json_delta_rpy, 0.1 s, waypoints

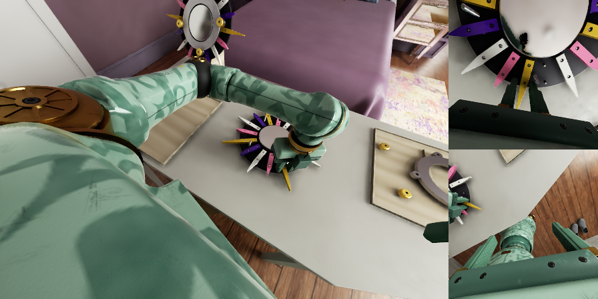R 384 -155 256, 0 0 -100, 0 -100 0, 110. L 469 91 26, -1 -1 -100, 79 -62 0, 24. Base. Head 48 57. Camera 192 52 455, 36 40 -84, 74 -67 0

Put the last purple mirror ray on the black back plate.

{"right": {"position": {"x": -0.7, "y": 0.4, "z": -0.1}}, "left": {"position": {"x": -0.7, "y": 14.1, "z": 40.0}, "rotation": {"roll": 0.0, "pitch": 0.0, "yaw": 4.8}}, "base": {"forward": 0.6, "left": -0.5, "turn_left": 0.0}, "head": {"pan": -0.6, "tilt": -0.1}}
